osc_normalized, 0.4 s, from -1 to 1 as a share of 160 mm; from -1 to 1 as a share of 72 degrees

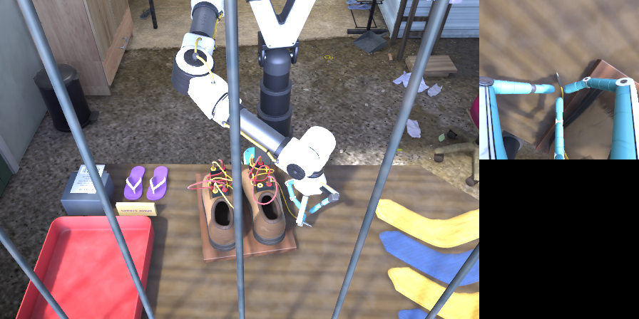R 596 -35 826, 0 0 -100, 0 -100 0, 19, tips 0 -16 168, 14 8 168, -14 8 168. Base. Camera 1298 -304 1835, -69 8 -72, 14 99 -2

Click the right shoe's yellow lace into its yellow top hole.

[-0.003, -0.018, -0.122, 0.000, 0.000, 0.000, 0.78, 0.000, 0.000, 0.000, 0.000, 0.000, 0.000, 0.000, 0.000, 0.000, 0.000, 0.000, 0.000]
